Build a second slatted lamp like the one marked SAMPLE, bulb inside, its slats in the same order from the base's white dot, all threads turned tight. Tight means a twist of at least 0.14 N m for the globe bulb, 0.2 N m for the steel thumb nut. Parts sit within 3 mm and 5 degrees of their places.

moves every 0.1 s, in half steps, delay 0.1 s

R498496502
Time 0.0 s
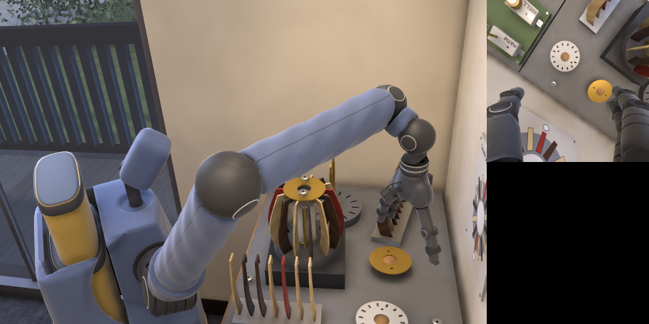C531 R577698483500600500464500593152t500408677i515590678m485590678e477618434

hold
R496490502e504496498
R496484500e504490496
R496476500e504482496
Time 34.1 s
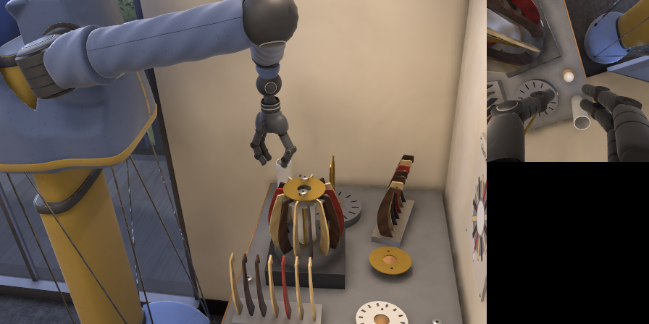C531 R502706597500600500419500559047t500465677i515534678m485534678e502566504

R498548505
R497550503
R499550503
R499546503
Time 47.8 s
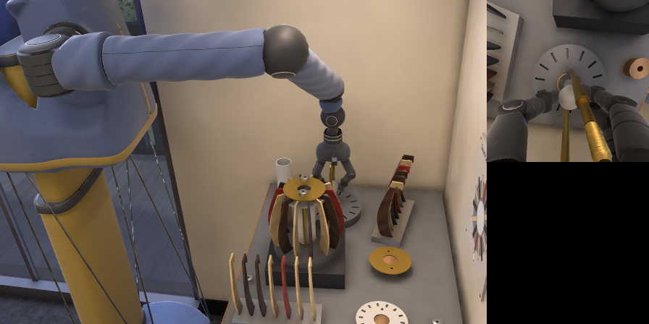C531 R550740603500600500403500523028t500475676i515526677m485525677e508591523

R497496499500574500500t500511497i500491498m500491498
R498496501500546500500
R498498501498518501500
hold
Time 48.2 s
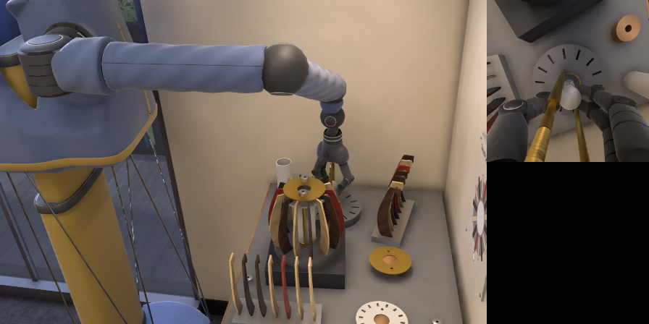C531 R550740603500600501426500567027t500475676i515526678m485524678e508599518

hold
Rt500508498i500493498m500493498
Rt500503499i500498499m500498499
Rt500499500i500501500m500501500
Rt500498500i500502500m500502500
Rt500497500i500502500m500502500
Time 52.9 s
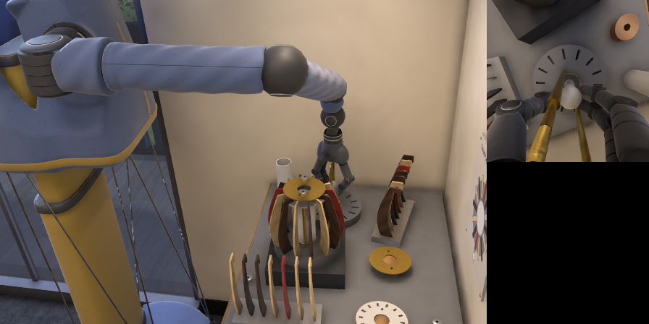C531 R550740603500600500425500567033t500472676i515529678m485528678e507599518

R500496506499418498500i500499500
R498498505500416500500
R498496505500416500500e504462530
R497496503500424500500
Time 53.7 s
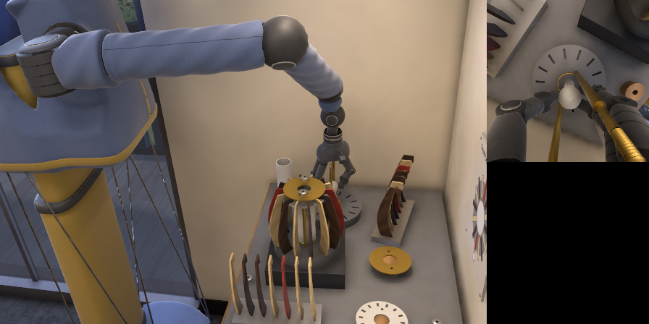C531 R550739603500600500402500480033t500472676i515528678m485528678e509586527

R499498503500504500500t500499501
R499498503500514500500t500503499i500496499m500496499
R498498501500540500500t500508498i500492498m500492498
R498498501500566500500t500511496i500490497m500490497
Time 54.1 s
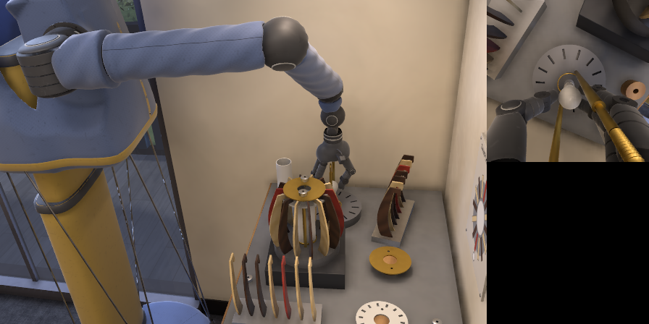C531 R550740603500600500401500485033t500472676i515528678m485527678e509586527

R498498501500578500500
R500496500499580498500t500510497i500491498m500491498e498536484
R498496501498580501500
R498496501500576500500
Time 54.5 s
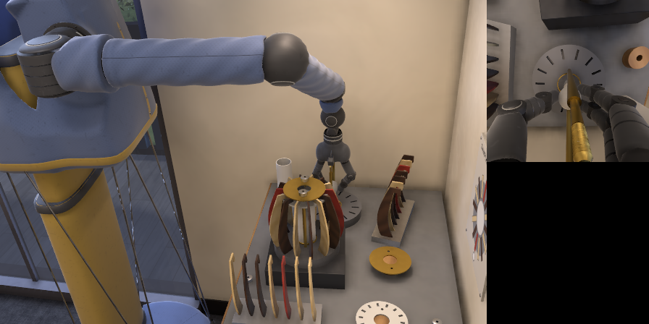C531 R550740603500600500407500538028t500475675i515526677m485525677e508594521

R498496501500546500500
R500496500500516500500
hold
hold
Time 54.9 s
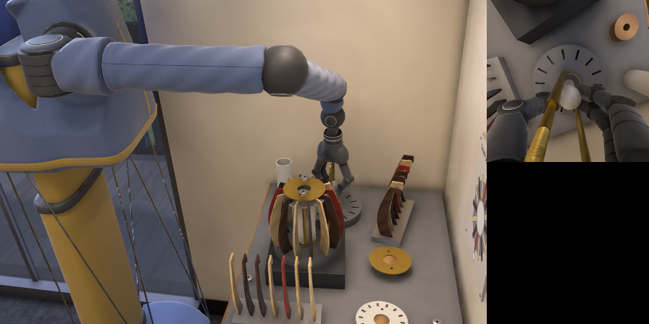C531 R550740603500600501427499568028t500475675i515526678m485525678e507599518

R499498503500500500500
hold
hold
hold
R499498503500500500500
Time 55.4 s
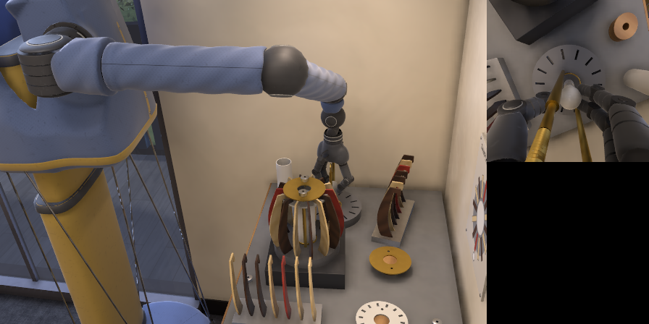C531 R550740603499600501427499569028t500475675i515526678m485525678e507599518

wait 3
Rt500507498i500494498m500494498
Rt500502500i500498500m500498500
Rt500499500i500501500m500501500
Rt500498500i500502500m500502500
hold
hold
R497498503497490499500
R497496503497460499500
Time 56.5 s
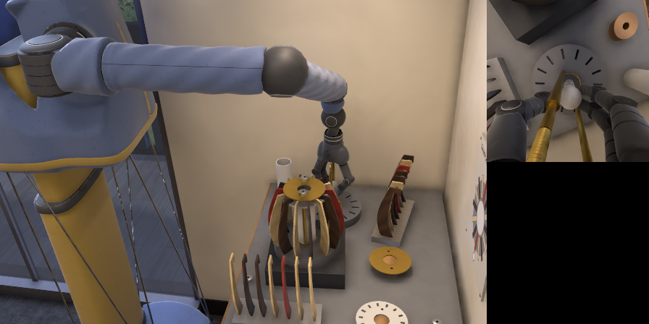C531 R550740603499600501427499568033t500473676i515528678m485527678e507599518

R499496504499430498500
R499496504500418500500e505466526
R499496504500416500500
R498496505500416500500
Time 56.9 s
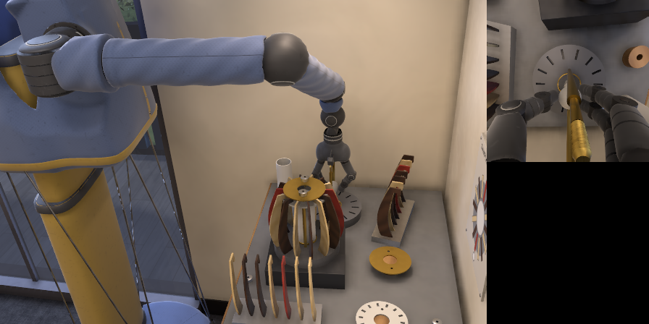C531 R550740603500600500403500524033t500473676i515528678m485528678e508594522

R497496503500424500500e503468527
R499498503500456500500
R499496503500486500500
hold
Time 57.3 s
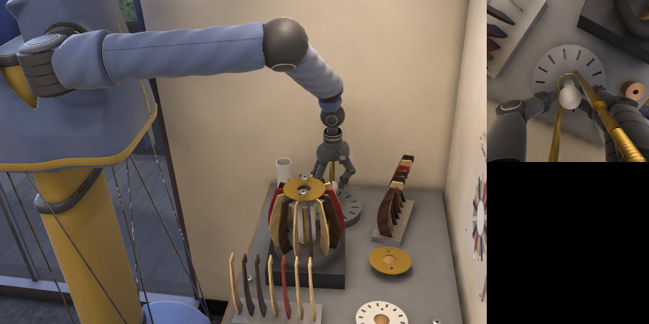C531 R550740604500600500402500481033t500472676i515528678m485528678e509587527

hold
R499498503500504500500t500503501i500495500m500496500
R499498503500512500500t500502500i500497499m500497499
R498498501500540500500t500506498i500494498m500493498
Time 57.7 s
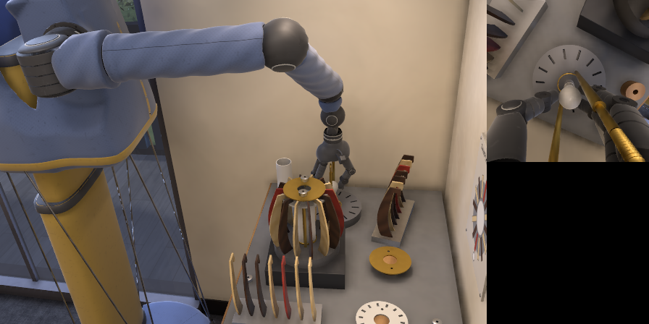C531 R550739603500600500402500482031t500473676i515527678m485527678e509587527

R498498501500566500500t500510496i500491497m500491497
R499498498500578500500e500538481
R499496498499582498500t500511497i500491498m500491498
R498496501499582498500t500510497
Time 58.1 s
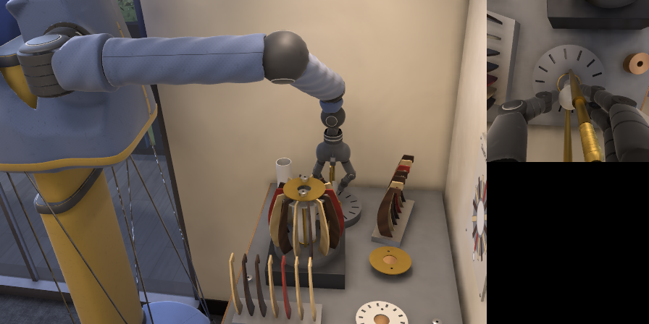C531 R550740603500600500405500530028t500475675i515526677m485525677e508592522

R498496501500574500500
R498496501500546500500
R499496503498516501500
hold
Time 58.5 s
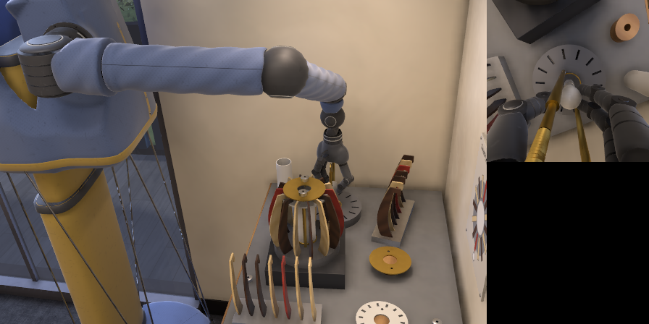C531 R550740603500600501427500568028t500475676i515526678m485525678e507600518

R499496503
Rt500507498i500493498m500493498
Rt500503499i500498499m500498499
Rt500499500i500501500m500501500
Rt500498500i500502500m500502500
Rt500498500
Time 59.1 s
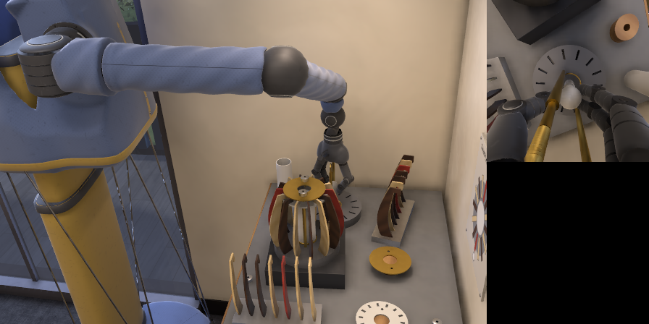C531 R550740603500600500426500568031t500473676i515528678m485527678e507600518

hold
R499498503500494500500
R499498503500466500500e502484512
R499498504500434500500
R498496505500420500500
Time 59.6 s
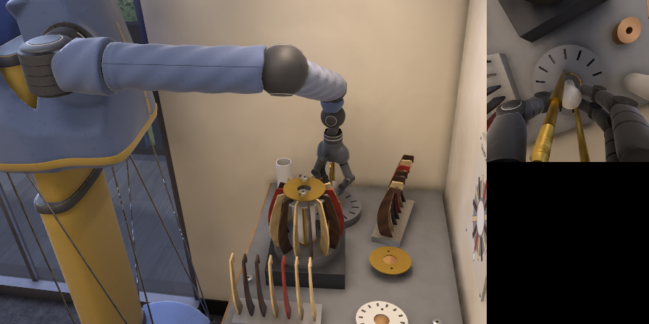C531 R550740603500600500420500560033t500472676i515529678m485528678e508598519

R498496505500416500500e507464525
R498496505500416500500
R499496504500422500500
R498500501500452500500i500499500
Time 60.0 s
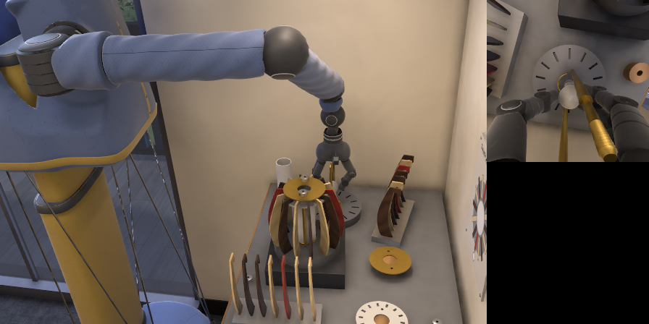C531 R550739603500600500400500502033t500472676i515529678m485528678e509589525

R498496501502484499500
hold
hold
R499498503500504500500t500502501i500496500
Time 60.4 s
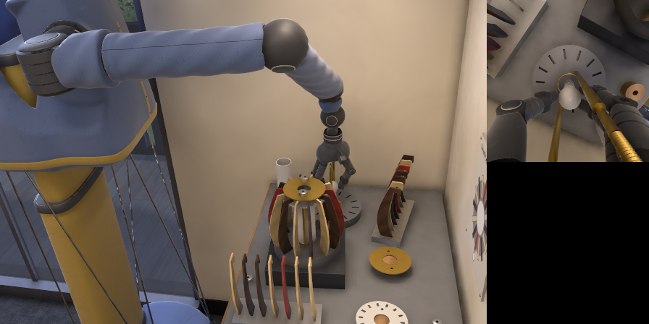C531 R550740603500600500402500480033t500472676i515528678m485528678e509587526

R499498503498512501500t500501500i500498500m500498500
R499498503498540501500t500504499i500496499m500495499e501520497
R499498503500566500500
R499496498499578498500t500505498i500495498m500495498
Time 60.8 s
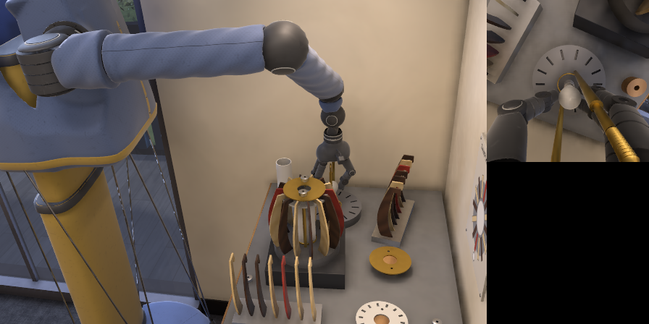C531 R550740603500600500400500494031t500473676i515527678m485527678e509589525

R499496498499580498500t500506498m500496499
R498496501500580500500t500507498i500493498m500494498e496538482
R498496501500576500500t500508498m500493498
R498496501500548500500t500509497i500492498m500492498
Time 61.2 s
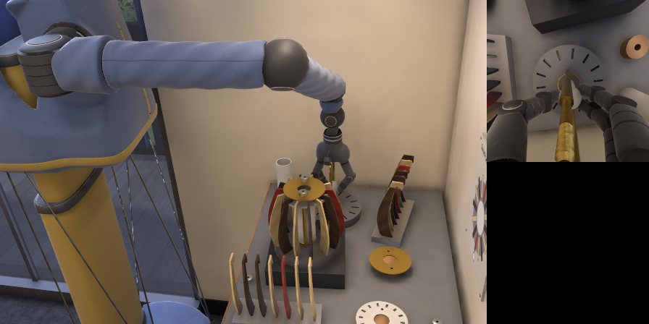C531 R550740603500600500414500551029t500475676i515526678m485526678e508597520

hold
R499496503498502501500t500508498i500491498
Rt500506498i500493498m500493498
R499496503500500500500
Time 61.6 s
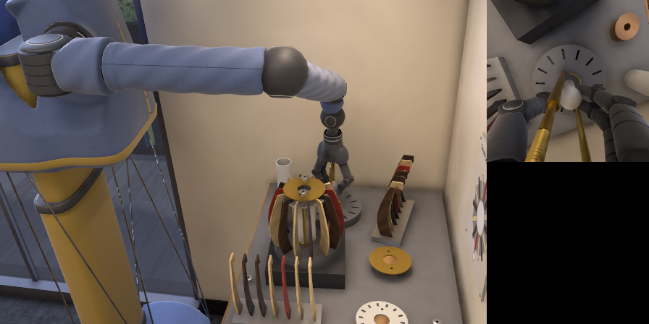C531 R550740603500600500427500568028t500475676i515526678m485526678e507600518

Rt500505499i500495499m500495499
Rt500502500i500498500m500498500
Rt500499500i500501500m500501500
Rt500498500i500502500m500502500
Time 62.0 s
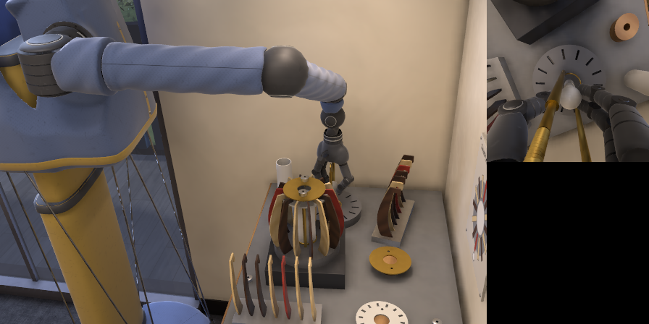C531 R550740603500600500427500568030t500474676i515527678m485526678e507600518

hold
hold
R499496503500494500500
R499496503500466500500
R498498505500434500500e507472525
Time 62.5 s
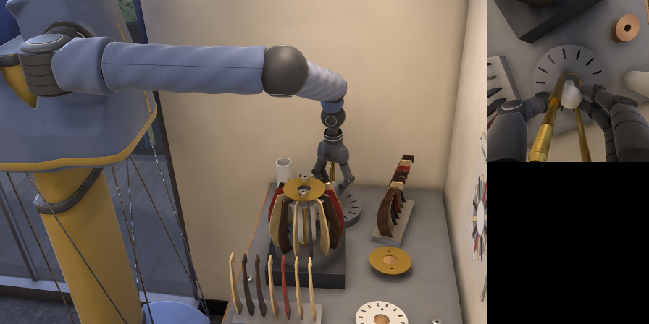C531 R550739603500600500423500564033t500473676i515529678m485528678e507599518

R498498505500418500500i500499499
R498496505499416498500
R497496503500416500500
R497496503500422500500e504464528
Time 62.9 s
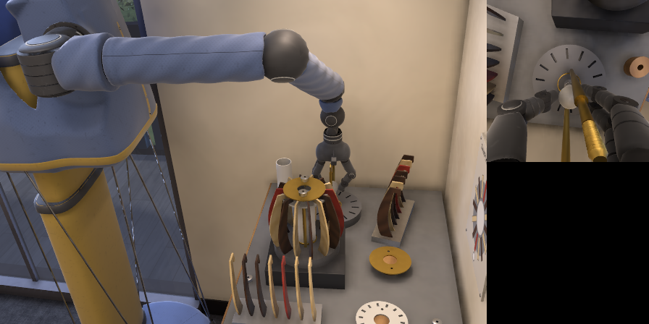C531 R550740603500600500400500510033t500472676i515529678m485528678e508592523

R499498503500452500500
hold
R499498503500498500500
hold
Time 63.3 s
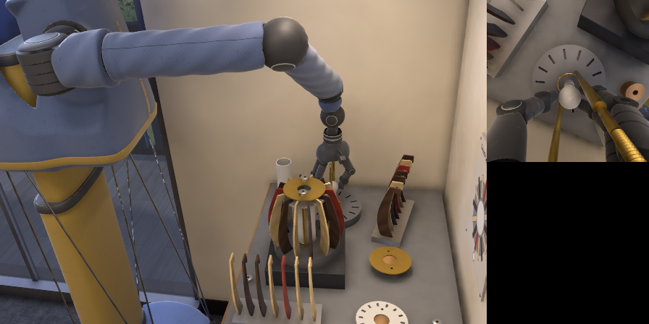C531 R550740603500600500402500480034t500472676i515529677m485528678e509586527

R498498501
hold
hold
R497498503
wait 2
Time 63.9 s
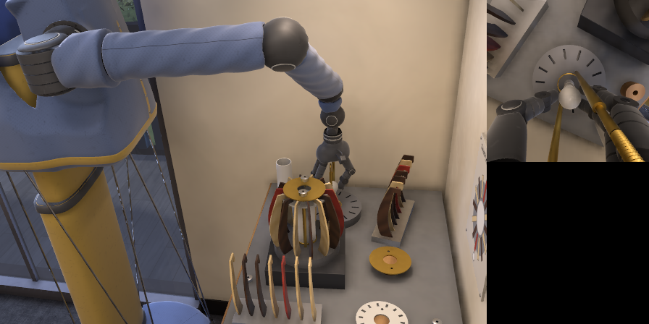C531 R550740603500600500402500480034t500472676i515529677m485528678e509586527

hold
R499498503500504500500t500503501i500496501m500495500
R499498503500514500500
R498498501500540500500i500500501
R498498501500566500500t500504498i500498499m500498499
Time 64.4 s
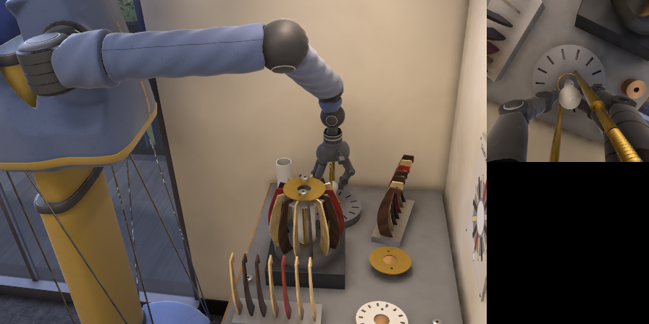C531 R550740603500600500401500489030t500474677i515527679m485526678e509587526

R499498498500578500500t500508497i500495498m500495498
R499498498500580500500i500494498e498538482
R497498499497580499500t500508497i500494498m500494498
R497496499497574499500t500509497i500493498m500493498
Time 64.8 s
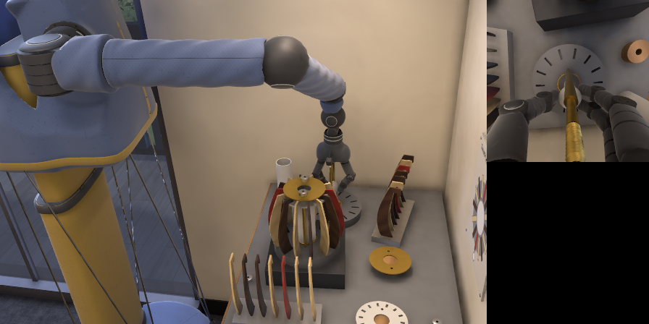C531 R550740603500600500411500545029t500475676i515527678m485526678e508595521

R498496501500546500500t500511497i500491498m500491498
R498496501500518500500t500512496
Ri500490497
Rt500510496
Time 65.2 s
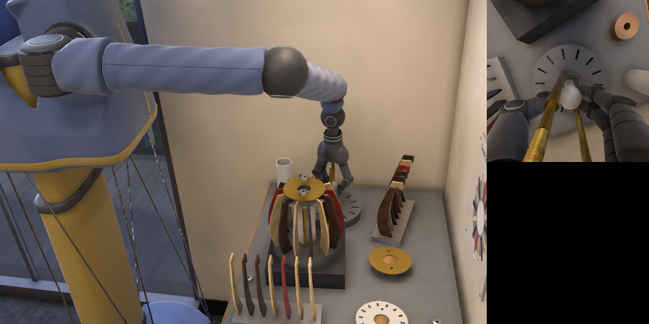C531 R550740603500600500427500568028t500476676i515527678m485525678e507600518

Rt500507497i500493498m500494498
Rt500503499i500498499m500498499
Rt500499500i500501500m500501500
Rt500498500i500502500m500502500
Rt500497500i500503500m500503500
hold
Rm500502500
Ri500499500m500501500
R497498503500494500500t500499500
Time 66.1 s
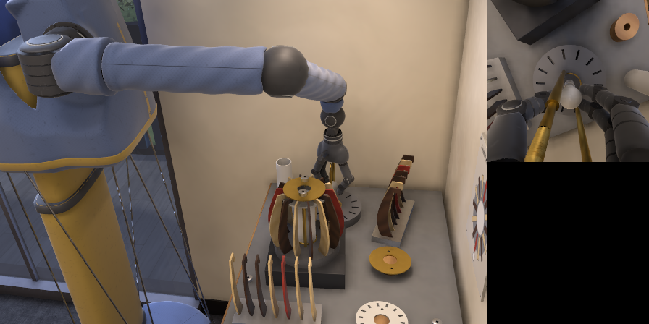C531 R550740603500600500427500568035t500472677i515530678m485529678e507600518

R497498503500464500500t500498500m500499500
R499498504500434500500e506474523
R500498506500418500500
R499496504500416500500
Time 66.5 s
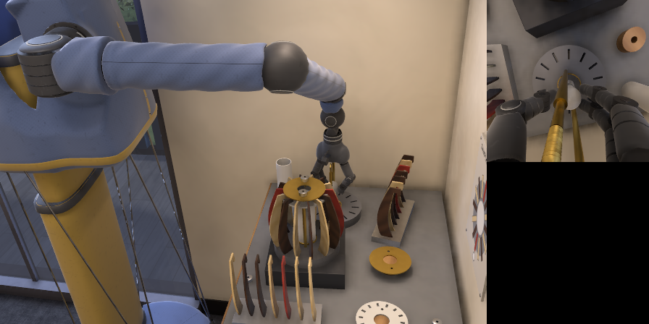C531 R550740603500600500412500547036t500470677i515529678m485529678e508596520

R498496505500416500500e506464528
R497496503500424500500
R497498503500452500500
hold
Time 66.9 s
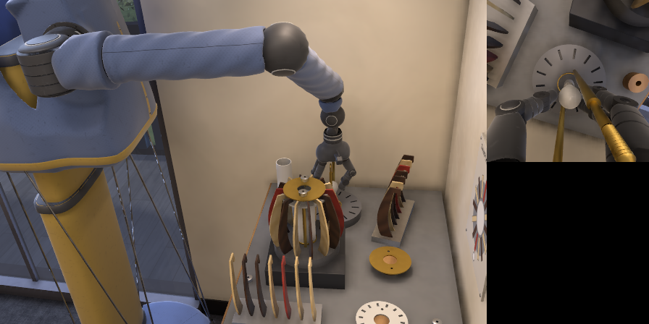C531 R550740603500600500401500488036t500470677i515529678m485528678e509588526

hold
hold
R498498501500504500500t500505500i500495500m500495500
R498496501500512500500
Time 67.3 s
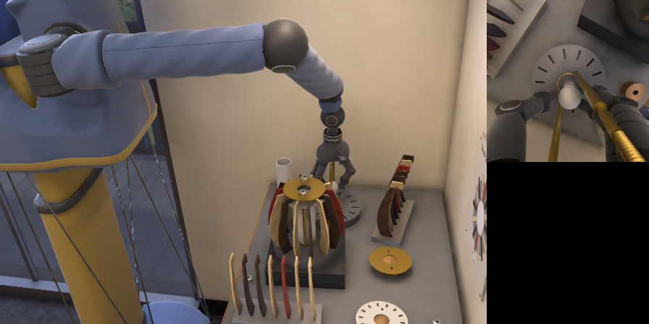C531 R550740603500600500402500481036t500470677i515529678m485528678e509587526

R499496503500538500500t500501500i500499500m500499500
R500498500499566498500t500502499i500498499m500498499e498532484
R499498498499580498500t500507497i500495498m500494498
R497498499500582500500t500512496i500491497m500491497
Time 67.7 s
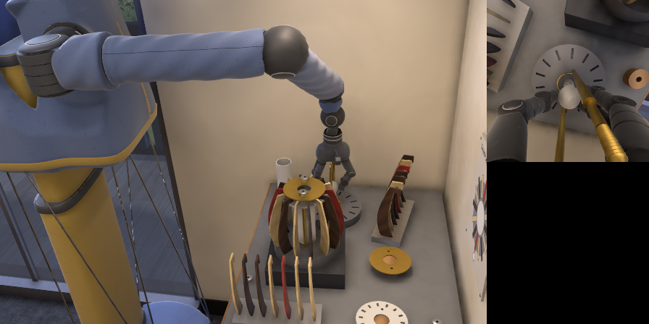C531 R550740603500600500400500508032t500472677i515527678m485526678e508591524

R498498501500582500500
R498496501500574500500i500490497m500490497e498536488
R498496501500546500500t500511497
R499496503t500510497
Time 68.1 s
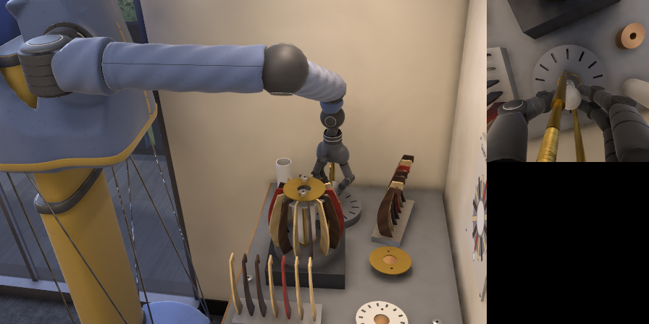C531 R550740603500600500422500562028t500475676i515526678m485526678e507599518

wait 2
Rt500505499i500495499m500495499
Rt500500501i500499500m500499500
Rt500498500i500501500m500501500
Rt500498500i500502500m500502500
hold
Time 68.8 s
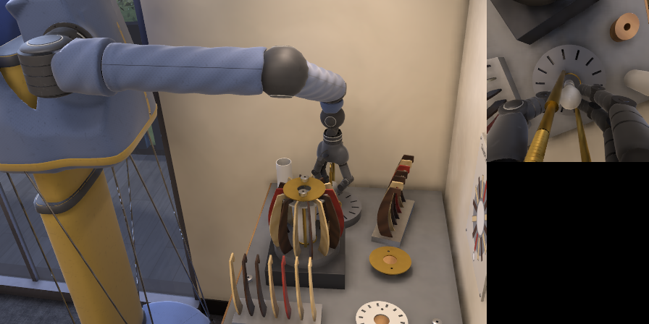C531 R550740603500600500427500568031t500473676i515527678m485527678e507600518

hold
R499498503500482500500
R497498503500448500500i500500499
R498496505500424500500
R500496506500416500500i500499500e507462532
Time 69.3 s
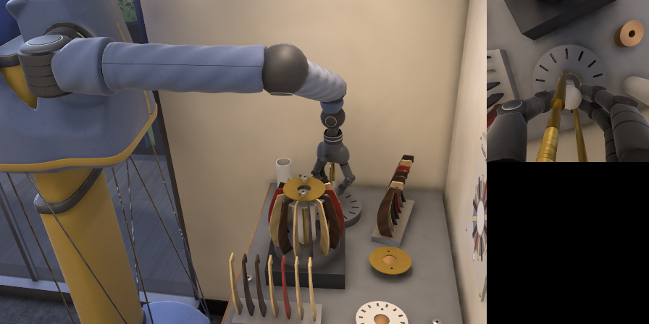C531 R550740603500600500416500554033t500473676i515529678m485528678e508598519

R499496504500418500500i500499500
R498496505499418498500
R497498503499436498500
R498498501500468500500
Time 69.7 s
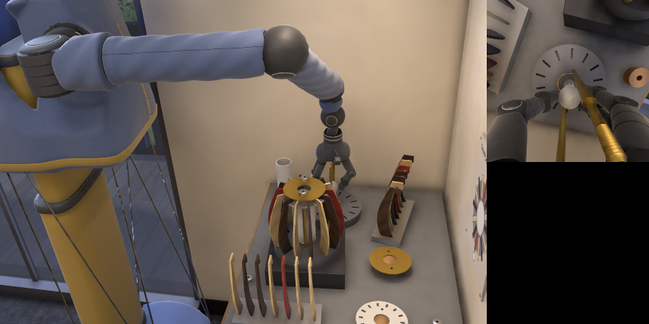C531 R550740603500600500400500495033t500472676i515528678m485528678e509589525

R498498501
hold
hold
R497498503500504500500t500503500i500496500m500495500
